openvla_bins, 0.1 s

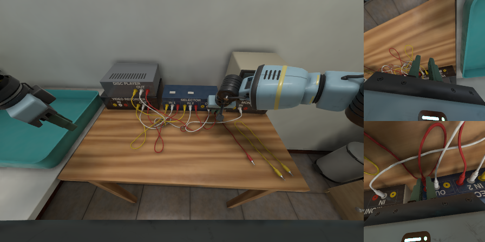R 169 -50 619, 1 30 95, -100 -3 2, 11. L -336 10 359, 15 48 86, -82 -43 38, 21. Base. Head 0 49. Camera 480, 0 -66 -75

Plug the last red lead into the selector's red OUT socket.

128 127 129 128 128 128 1 128 128 128 128 128 128 49 128 128 128 128 128
